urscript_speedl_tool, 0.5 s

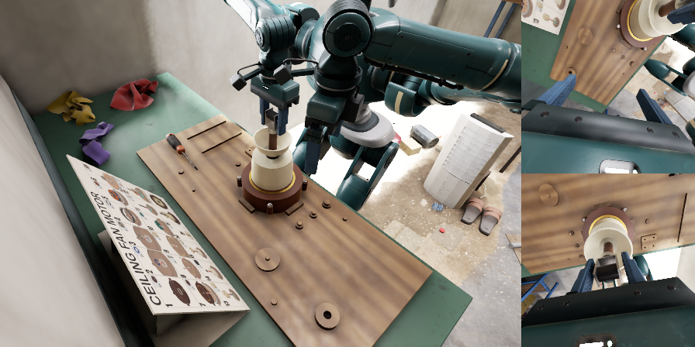R 26 410 576, 0 100 0, -65 0 76, 48. L 113 346 412, 0 100 1, 50 -1 87, 110. Base. Camera 1485, -1 71 71, 100 1 0

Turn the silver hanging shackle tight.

speedl(in_tool([-0.002, 0.130, -0.106, 0.00, 0.00, 0.00]), a=5) # right
rq_move(145) # right
speedl(in_tool([0.000, 0.000, 0.000, 0.00, 0.00, 0.00]), a=5) # left
rq_move(1) # left
set_base([0.000, 0.000, 0.000])
